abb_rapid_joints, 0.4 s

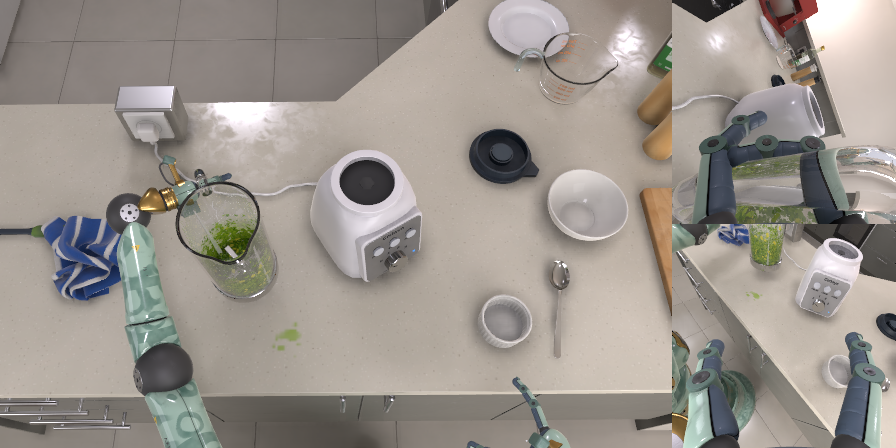R joints 56 82 31 143 129 -84 107, 206 -169 283, 64 58 -50, 75 -62 24, 83, tips 0 -50 96, 0 49 97. L joints 85 31 -24 41 -75 77 -92, 605 215 209, 51 -84 -18, -36 -40 84, 0, tips 0 -22 62, 0 -17 96. Torso joints 315. Camera 114 29 1041, 43 0 -90, -1 -100 -1
T_ROB_R: MoveAbsJ [56.2,81.9,30.7,142.5,128.6,-83.6,106.7], vmax, fine, tool0;
T_ROB_R: g_MoveTo 83.2;
T_ROB_R: Set_thumb [0.0,-49.5,96.4];
T_ROB_R: Set_index [0.0,49.0,96.9];
T_ROB_L: MoveAbsJ [84.7,31.5,-23.8,40.5,-75.5,76.8,-92.2], vmax, fine, tool0;
T_ROB_L: g_MoveTo 0.0;
T_ROB_L: Set_thumb [0.0,-21.9,61.9];
T_ROB_L: Set_index [0.0,-17.1,96.5];
Set_torso [315.4];

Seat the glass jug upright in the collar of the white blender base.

T_ROB_R: MoveAbsJ [56.2,81.8,30.8,142.6,128.5,-83.7,106.8], vmax, fine, tool0;
T_ROB_L: MoveAbsJ [85.9,31.4,-24.7,39.4,-75.9,77.9,-89.7], vmax, fine, tool0;
T_ROB_L: Set_thumb [0.0,-21.9,49.2];
T_ROB_L: Set_index [0.0,-6.5,95.2];
